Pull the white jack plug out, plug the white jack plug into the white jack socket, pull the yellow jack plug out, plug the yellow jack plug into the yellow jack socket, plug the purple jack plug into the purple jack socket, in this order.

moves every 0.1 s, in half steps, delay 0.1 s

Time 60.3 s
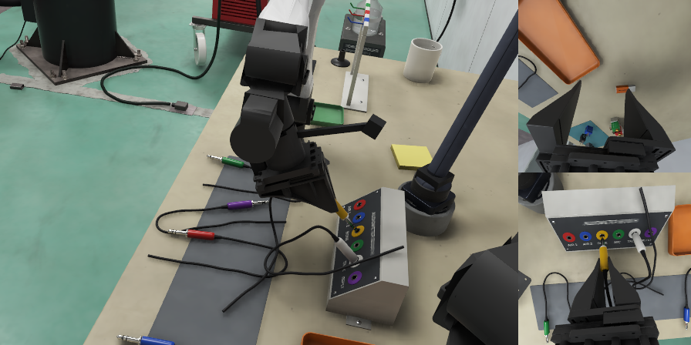C537 R539622392536592485490487401012 L549614298500600500560500420075

R522520503502498497500
R523520506505498496500
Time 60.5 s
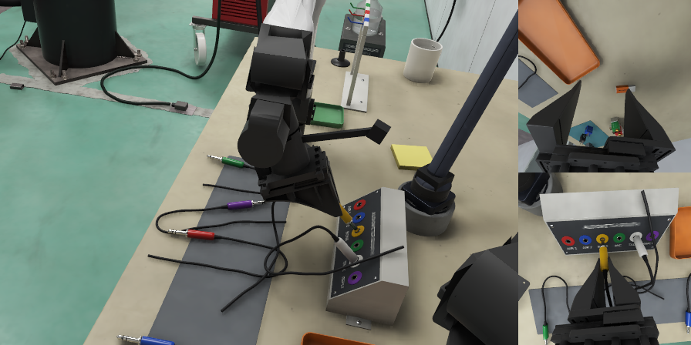C537 R541623391536592484490487401012 L549614298500600500560500420075

R522518507506498495500
R523518509
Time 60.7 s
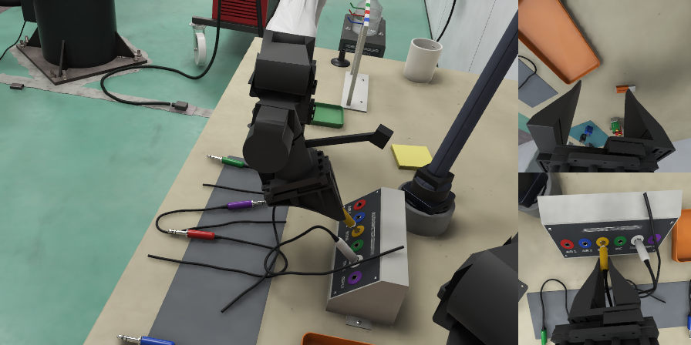C537 R543625391537592485490487401012 L549614298500600500560500420075

R523518509505496496500
R522516510
